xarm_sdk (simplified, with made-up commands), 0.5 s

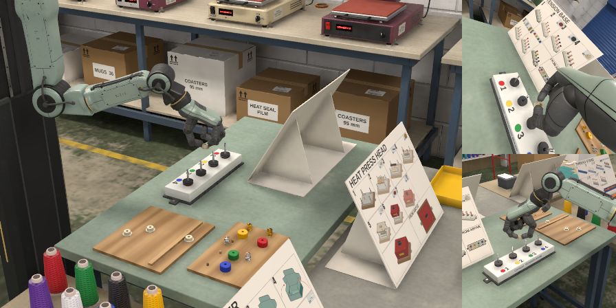R 457 233 114, 0 -1 -100, 77 64 -1, 4, tips 22 38 129, 24 69 131, 8 54 75, -13 52 68. Base. Camera 1587 -1248 988, -52 74 -43, 82 57 -2
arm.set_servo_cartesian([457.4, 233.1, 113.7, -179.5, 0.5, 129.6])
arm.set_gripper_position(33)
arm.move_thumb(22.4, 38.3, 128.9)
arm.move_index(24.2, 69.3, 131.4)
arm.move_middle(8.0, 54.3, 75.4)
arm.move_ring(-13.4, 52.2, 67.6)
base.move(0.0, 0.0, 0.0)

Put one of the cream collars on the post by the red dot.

arm.set_servo_cartesian([455.3, 328.4, 103.9, -179.9, 0.1, 129.7])
arm.set_gripper_position(0)
arm.move_thumb(23.1, 44.9, 126.4)
arm.move_index(25.4, 63.4, 127.9)
arm.move_middle(8.0, 53.9, 75.7)
arm.move_ring(-13.4, 52.3, 67.6)
base.move(0.1, 0.0, 0.0)
